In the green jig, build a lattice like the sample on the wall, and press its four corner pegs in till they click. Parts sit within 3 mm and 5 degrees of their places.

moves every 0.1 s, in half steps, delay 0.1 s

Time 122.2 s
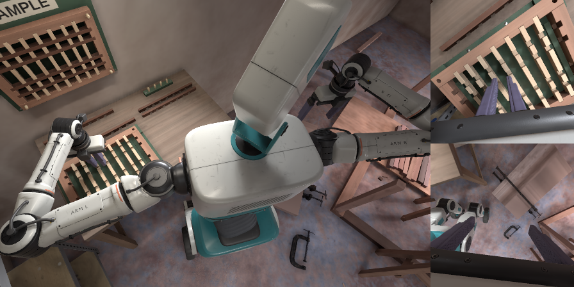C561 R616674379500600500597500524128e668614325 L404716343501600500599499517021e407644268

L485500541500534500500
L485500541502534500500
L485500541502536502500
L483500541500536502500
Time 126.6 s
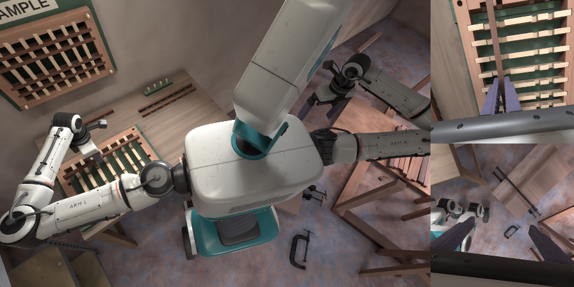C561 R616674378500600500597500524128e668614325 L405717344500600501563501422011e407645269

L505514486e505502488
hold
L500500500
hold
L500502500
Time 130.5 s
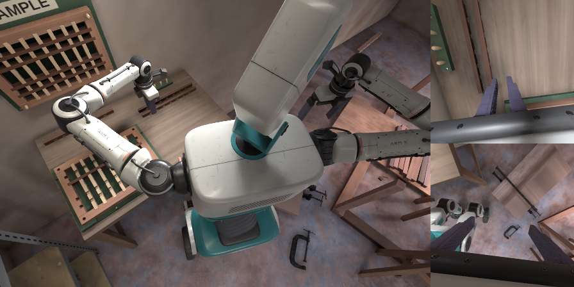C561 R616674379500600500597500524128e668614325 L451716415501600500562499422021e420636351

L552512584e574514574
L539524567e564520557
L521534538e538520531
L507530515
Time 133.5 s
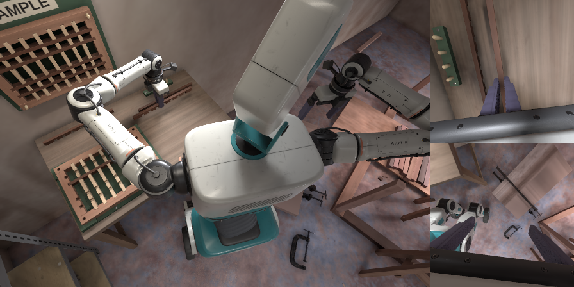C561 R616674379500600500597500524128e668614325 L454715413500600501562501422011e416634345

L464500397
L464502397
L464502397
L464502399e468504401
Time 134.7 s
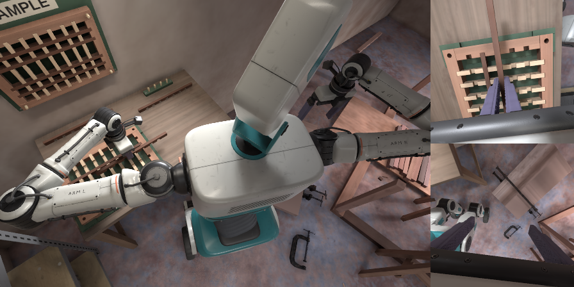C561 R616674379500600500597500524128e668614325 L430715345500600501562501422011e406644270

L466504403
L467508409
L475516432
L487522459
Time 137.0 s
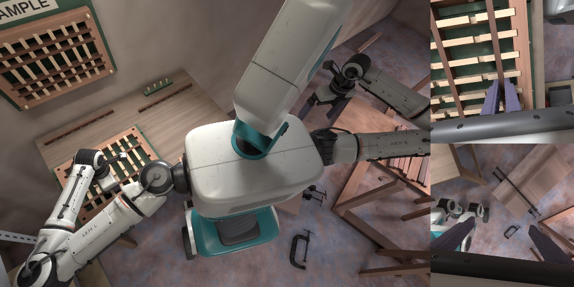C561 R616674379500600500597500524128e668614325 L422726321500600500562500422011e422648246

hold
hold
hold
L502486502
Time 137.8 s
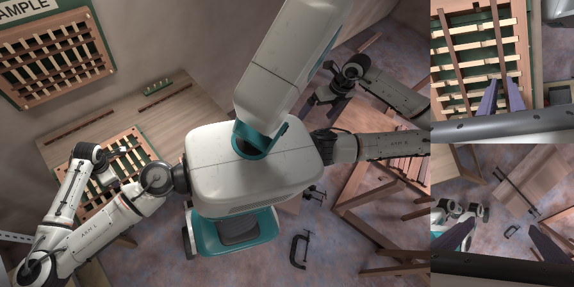C561 R616674378500600500597500524128e668614325 L424718328500600501562500422021e417649253

L528488605
L530498605
L530500605
L530500605
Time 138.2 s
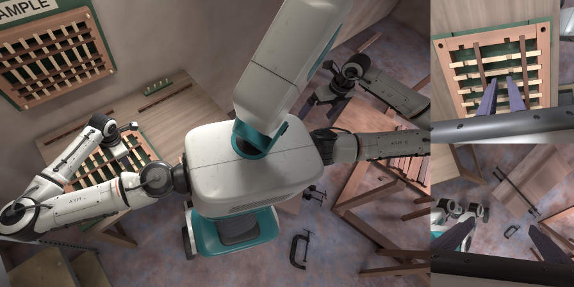C561 R616674379500600500597500524128e668614325 L431716351500600499562500422021e402642282

L530500605
L530500605
L530500605
L530500605
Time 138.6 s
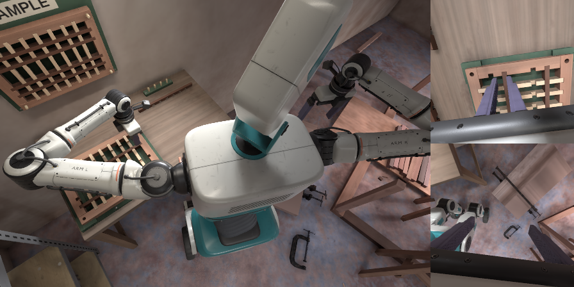C561 R616674379500600500597500524128e668614325 L437716374500600499562500422021e401636310

L528500605e526482606
L528500605e534484603
L528498607e539494595
L528500605e545496590
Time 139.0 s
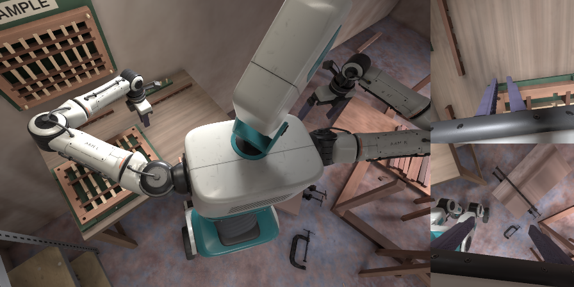C561 R616674379500600500597500524128e668614325 L444716398500600499562500422021e409634334

L528500605
L528500605
L528500605
L526504602
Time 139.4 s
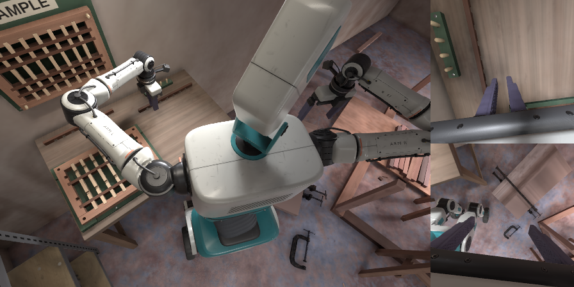C561 R616674379500600500597500524128e668614325 L451716421500600499562499422021e423635354

L524512602
L520524580
L510536545
L501530518e521512516
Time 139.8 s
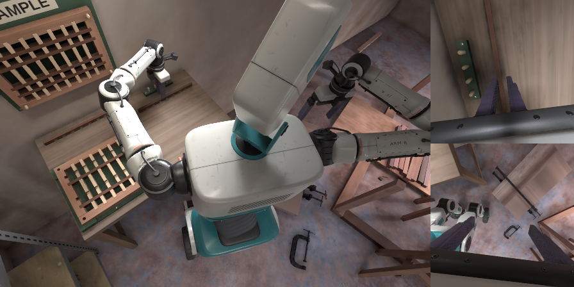C561 R616674379500600500597500524128e668614325 L456721438500600499562499422021e439641367

L496514506
L498504502
hold
hold
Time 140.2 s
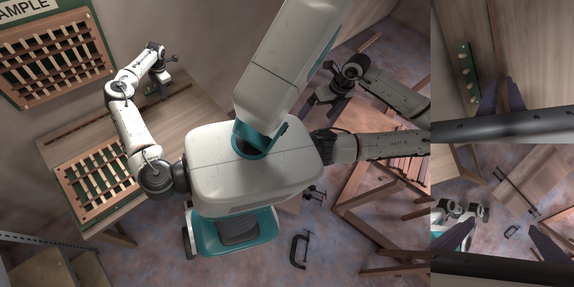C561 R616674379500600500597500524128e668614325 L456723439500600500562500422021e440641367

L498508500
L498518500
L500530498
L500534500
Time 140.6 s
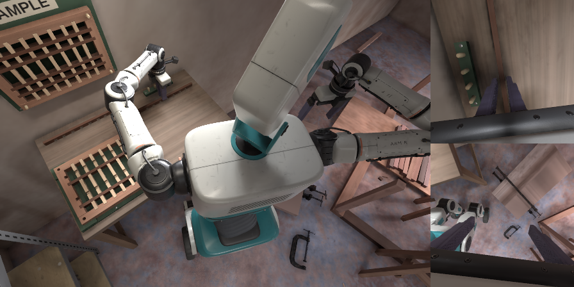C561 R616674379500600500597500524128e668614325 L456727439500600500562500422021e440644367

L500522500
hold
hold
L500500500500500500479
hold
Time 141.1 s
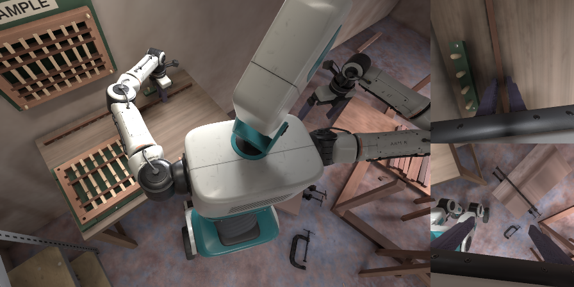C561 R616674379500600500597500524128e668614325 L456730439500600500562500422021e440645367

L500500500
hold
L500496500
L500474500
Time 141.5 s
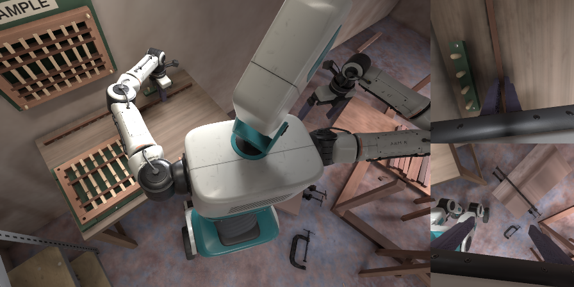C561 R616674379500600500597500524128e668614325 L456730439500600500562500422011e440645367

L498450496
L488438471
L480440442e435452455
L472460418
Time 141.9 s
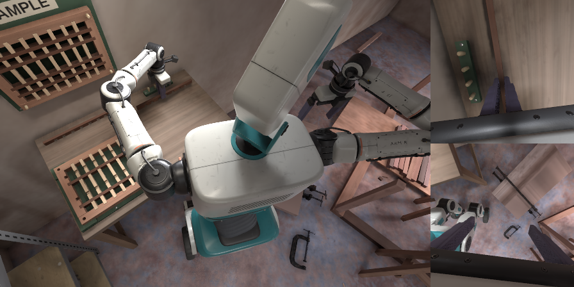C561 R616674379500600500597500524128e668614325 L454719435499600501562501422011e431637361

L468484403
L464496399
L464500397
L466502397e444492415
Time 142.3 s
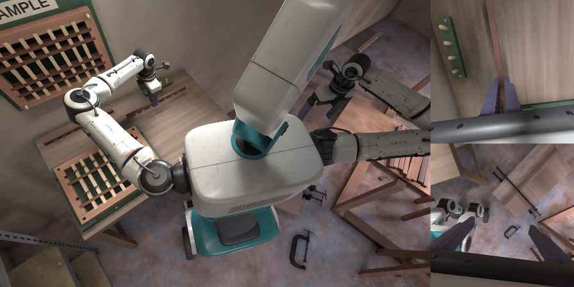C561 R616674379500600500597500524128e668614325 L447715414500600501562501422011e414634343

L466502397
L464500397
L464502397
L464502397
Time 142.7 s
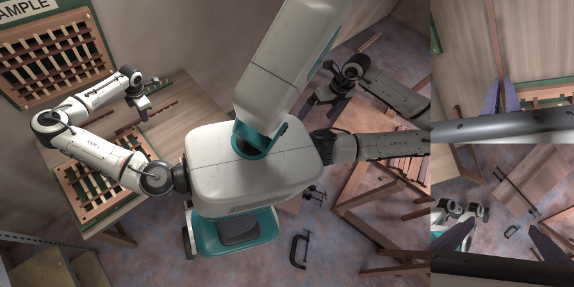C561 R616674379500600500597500524128e668614325 L439715391500600501562501422011e404635322

L466502399
L466500399
L464500399
L466500399
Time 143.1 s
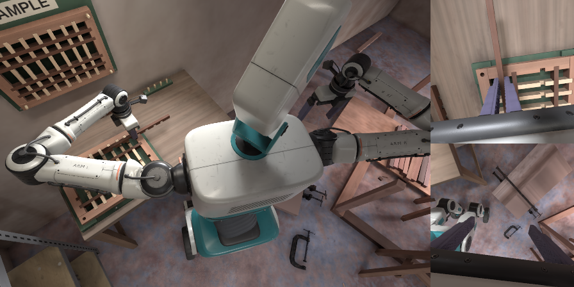C561 R616674379500600500597500524128e668614325 L431715369500600501562501422011e400639297

L466500399
L466500399
L464502401e541536387
L466504403e551536392
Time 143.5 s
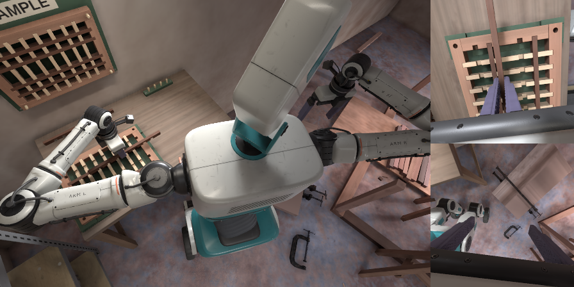C561 R616674379500600500597500524128e668614325 L423715346500600501562501422011e407646269

L469510409
L475518430
L485522459
L493514483
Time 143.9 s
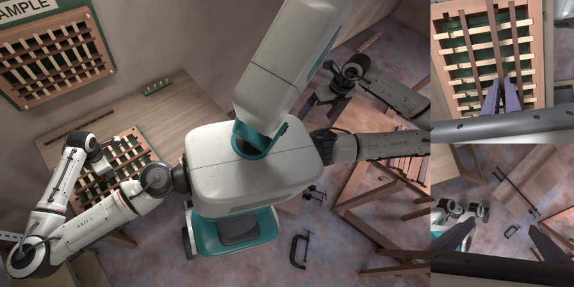C561 R616674378500600500597500524128e668614325 L417718329500600501562500422011e417649253

L498504496
hold
hold
L500504500
L500508500
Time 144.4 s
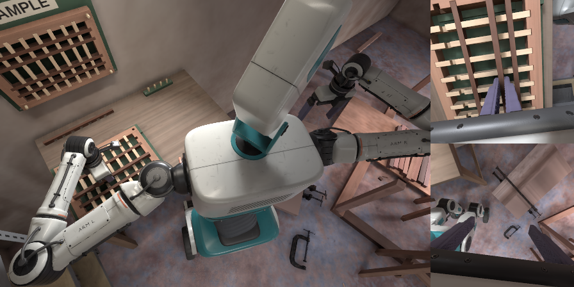C561 R616674379500600500597500524128e668614325 L417720328500600500562500422011e417649252

L500512500
L502514500
L502516500
L500518502
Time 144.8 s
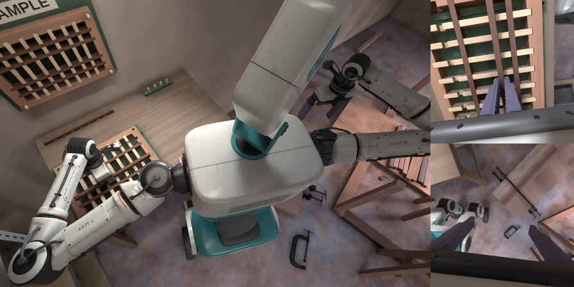C561 R616674379500600500597500524128e668614325 L417722328500600500562500422011e417649253

L500520500e500506500
L500518500
L500510500
hold
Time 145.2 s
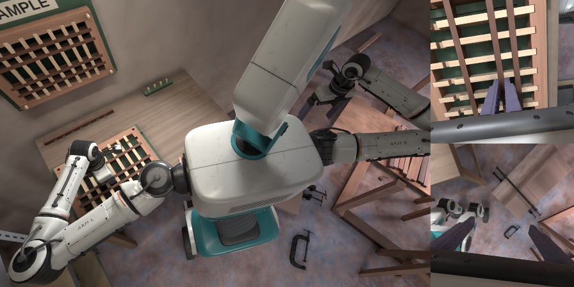C561 R616674379500600500597500524128e668614325 L417726328500600500562500422011e417649253

hold
L500504500500500500510
L500504500500500500509
hold
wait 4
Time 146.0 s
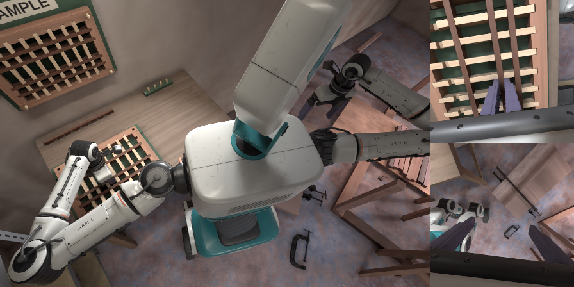C561 R616674379500600500597500524128e668614325 L417726328500600500562500422011e417649253

hold
L500496500
L498474502
L491452509502500500500
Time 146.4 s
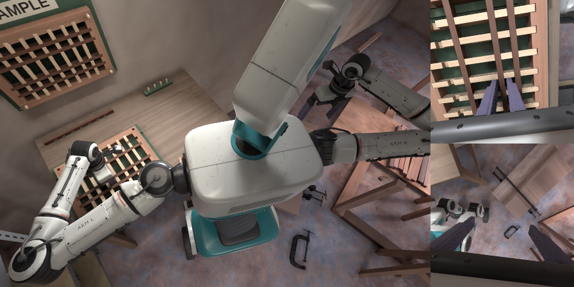C561 R616674379500600500597500524128e668614325 L417726328500600500562500422020e417649253

L467454538506500504500
L441468568509500507504e468498546
L427482583509500509500e461494557
L425494584511500509500e465490559
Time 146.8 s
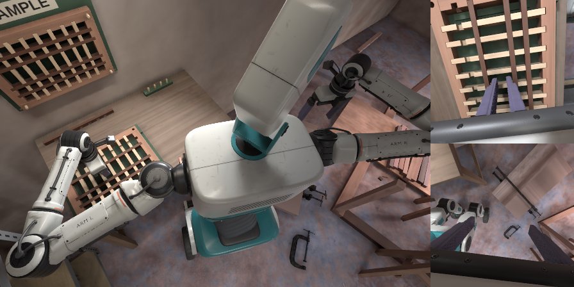C561 R616674379500600500597500524128e668614325 L407717338497600505562506422020e411648261

L425498584511500509500
L423498586511500511500
L425500586513500511500
L425500586513500511500
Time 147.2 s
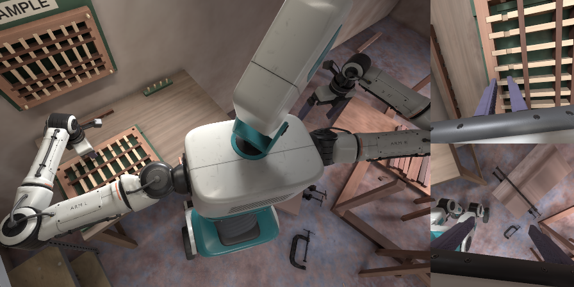C561 R616674379500600500597500524128e668614325 L391716357490599513561516423024e404644275

L423500584513500511500
L423502584513500511500
L425506582511500511500
L432512579511500511500
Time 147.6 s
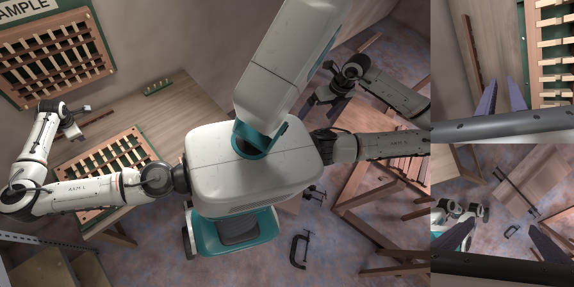C561 R616674379500600500597500524128e668614325 L374716376484596522560527425024e401640291

L449524556509500509500
L471532532
L487522513
hold
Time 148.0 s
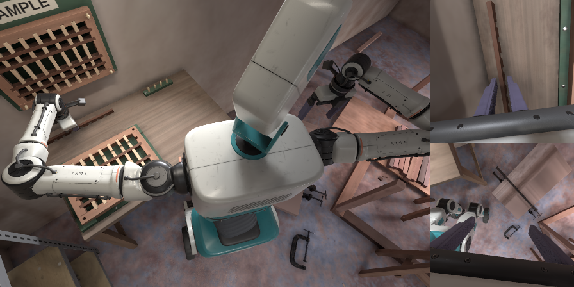C561 R616674379500600500597500524128e668614325 L365721387480594526559533426024e400640300

hold
hold
L498500500
L498506502
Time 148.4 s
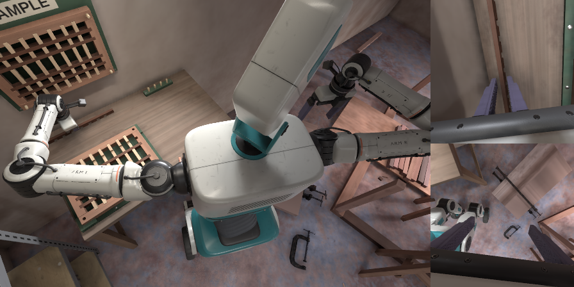C561 R616674379500600500597500524128e668614325 L365721387479594527559534426024e400640300

L498514504
L496526506
Re500500498 L491536509e500498522
L491532509
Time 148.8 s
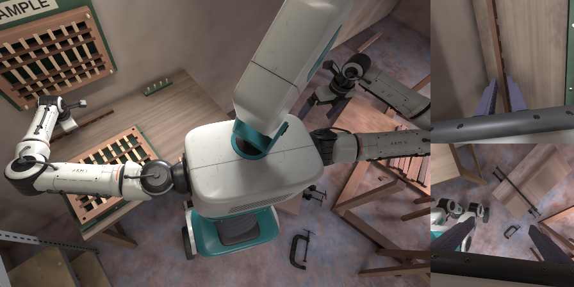C561 R616674379500600500597500524128e668614325 L364726388479594527559534426024e400640303

L496514506
hold
hold
L500498500502500500476
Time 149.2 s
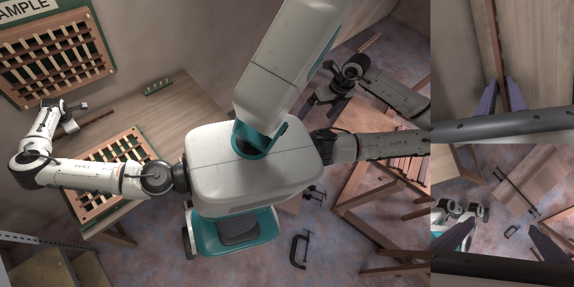C561 R616674379500600500597500524128e668614325 L363729389479594527559534426024e401640305

hold
hold
hold
L500502500
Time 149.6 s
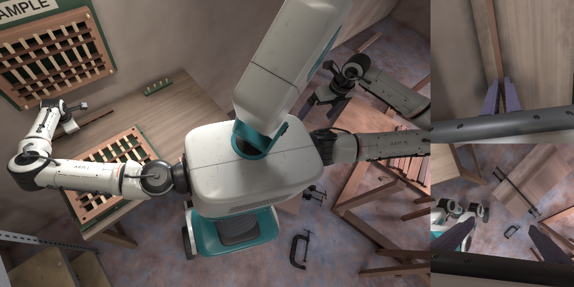C561 R616674379500600500597500524128e668614325 L363728389479594527559534427011e401640304

hold
L504488496
L509464489
L522446474496500498500
L542440453491500493500
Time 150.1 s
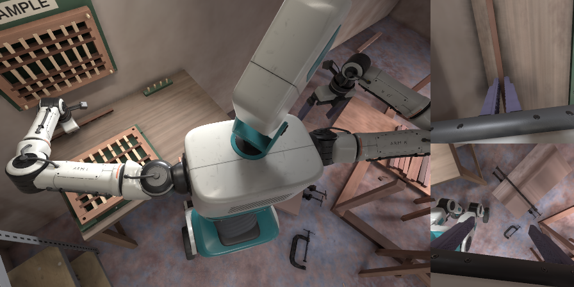C561 R616674379500600500597500524128e668614325 L364723387479594527558534426011e400639299

L559450434485500489500
L572472421483500485500
L579490418481500484500
L579500416481500484500
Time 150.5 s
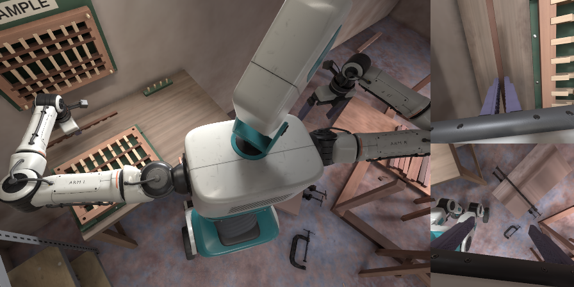C561 R616674379500600500597500524128e668614325 L378714372487598517561522424011e402641286

L579504416481500484500
L579506416481500484500
L566512429485500487500e513514463
L546520449489500489500e510516475
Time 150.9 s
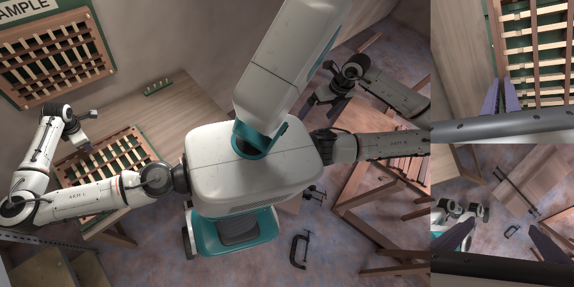C561 R616674379500600500597500524128e668614325 L395715354496600504562506422011e404644275

L526518472492500493500
L511510491
hold
L502500500
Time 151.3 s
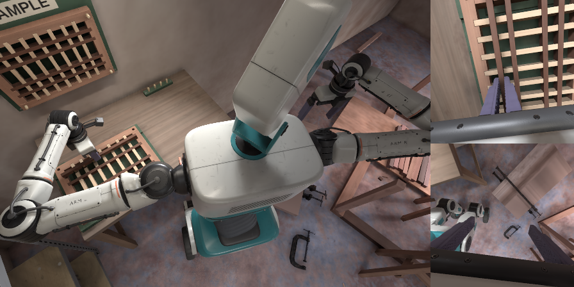C561 R616674379500600500597500524128e668614325 L400718349500600500562500422011e405645274

hold
L500502498
L498506498500500498500
L500510500
L500512500
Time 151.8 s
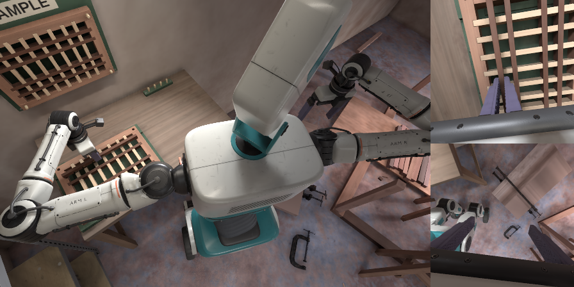C561 R616674379500600500597500524128e668614325 L400719349501600500562499422011e405645274

L500514500
L500518500
L500520500
L500520500
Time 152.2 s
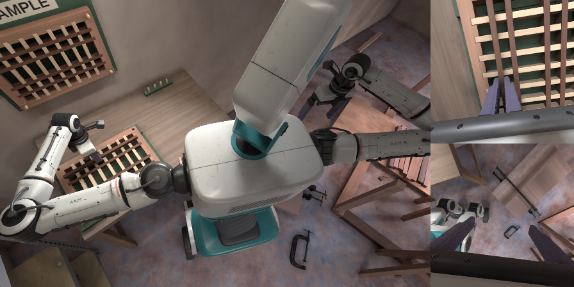C561 R616674379500600500597500524128e668614325 L400723349501600500562500422011e405645274

L500516500
hold
hold
hold
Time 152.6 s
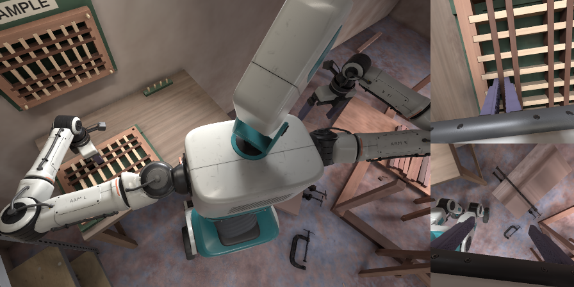C561 R616674379500600500597500524128e668614325 L400725349501600500562499422011e405645275

L500504500500500500512
hold
hold
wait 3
L500486500
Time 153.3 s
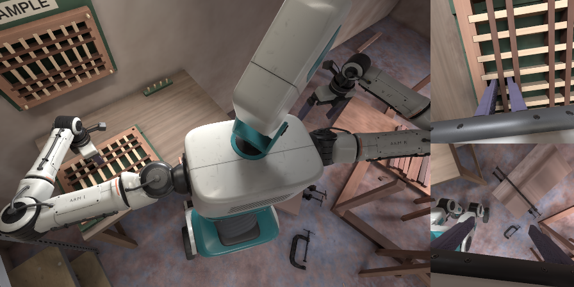C561 R616674379500600500597500524128e668614325 L400725349501600500562499422023e404645275

L500464502500498500500
L508454521500490498500
L520462550502476498500
L526478572502468498496
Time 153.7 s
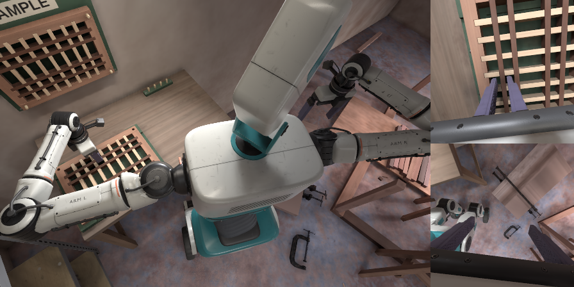C561 R616674378500600500597500524128e668614325 L401718352502600501567499426023e403643279

L528490580502466496500
L530496581502464496500
L530498579504464498500
L530500579504464498500
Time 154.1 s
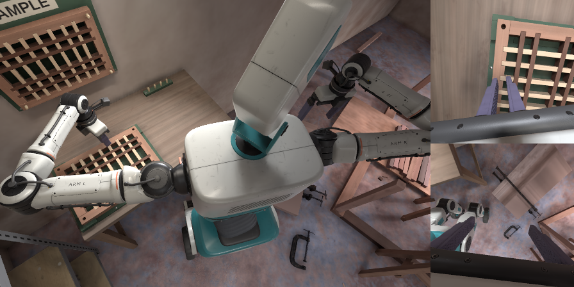C561 R616674379500600500597500524128e668614325 L408716370503600503584499446019e401639295

L530500581504464498500e502478576
L530500583504466498500
L528498580506466500500
L528500578506464500500
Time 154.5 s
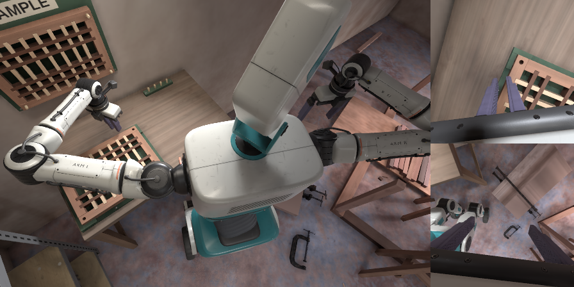C561 R616674379500600500597500524128e668614325 L414716388503600506596499471019e402635313

L528500580506464500500
L528500580504466498500
L528500580504466498500
L528500580506464500500e531488571
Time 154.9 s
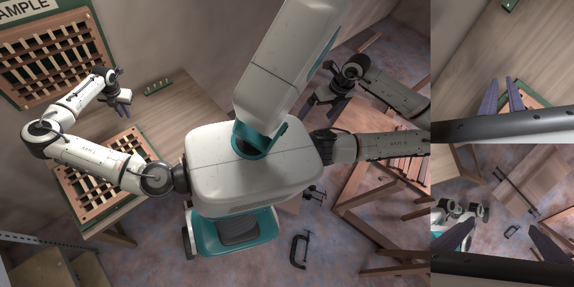C561 R616674379500600500597500524128e668614325 L421716406501600509600499498019e407634329

L528500578506464502500e536488573
L528498580504466502500
L528500580504466500500
L528500580506464502500
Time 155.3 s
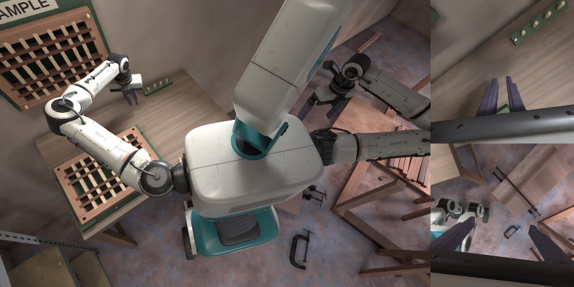C561 R616674379500600500597500524128e668614325 L427716424497599511597500526019e416633346

L526500578506464502500
L526500578506466502500
L526500578504466502500
L523504568504472502500
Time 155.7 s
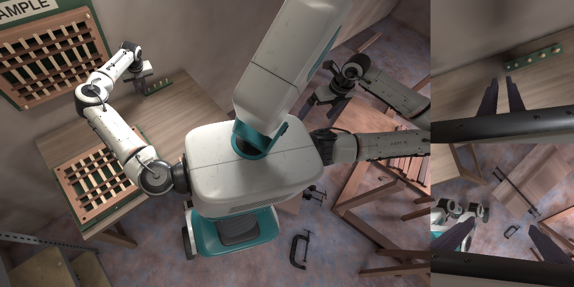C561 R616674379500600500597500524128e668614325 L433716441492599513586500551019e431636361

L514514545504480502500
L506514523502490502500
L501506508
L500502502502500502500
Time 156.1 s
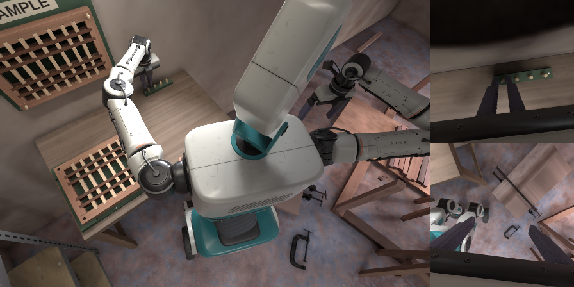C561 R616674379500600500597500524128e668614325 L437718450490599513578500562019e440639367

hold
hold
L496506502
L496516504
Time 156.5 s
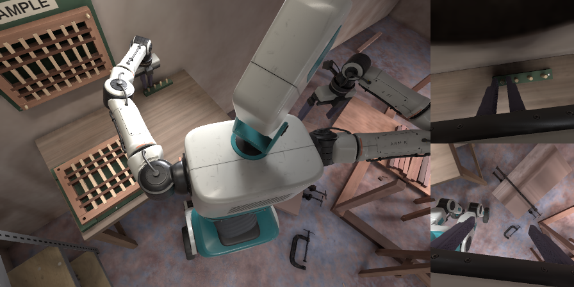C561 R616674379500600500597500524128e668614325 L436718450489598513578500562019e440640367

L498524502
L498524502
L500516500
hold
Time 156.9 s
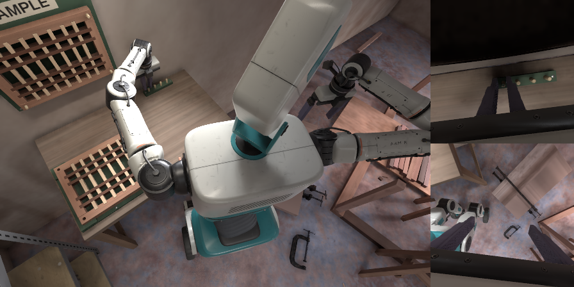C561 R616674379500600500597500524128e668614325 L436723451489598513578500562019e441643368

L500500500
L500500500500500500481
hold
hold
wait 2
